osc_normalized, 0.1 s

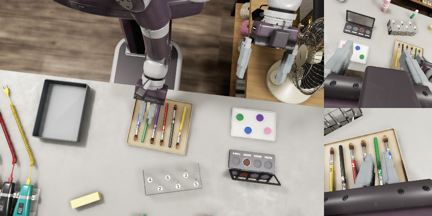R 371 88 50, 73 -10 -68, -12 -99 1, 18. L 268 376 275, 79 -4 -61, 3 -99 11, 94. Camera 521 159 913, -21 -3 -98, -12 99 0

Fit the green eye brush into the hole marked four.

[0.006, 0.002, -0.035, 0.000, 0.000, 0.000, 0.62, 0.000, 0.000, 0.000, 0.000, 0.000, 0.000, -1.00]
